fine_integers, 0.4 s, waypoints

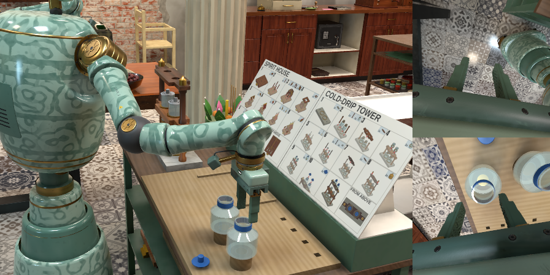R 77 -767 937, 1 -1 -100, 47 89 -1, 58. L 372 398 1086, 0 0 -100, -41 -91 0, 41. Base. Camera -728 -1352 1520, 69 62 -37, 68 -74 2
7722,-76654,93685,7506,30424,-126,5792,37167,39773,108564,30713,-6556,6,4088,0,0,0

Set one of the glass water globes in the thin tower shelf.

7404,-75863,91895,7513,30427,-144,5792,37192,39737,108555,30713,-6555,6,4088,-10,-20,-2
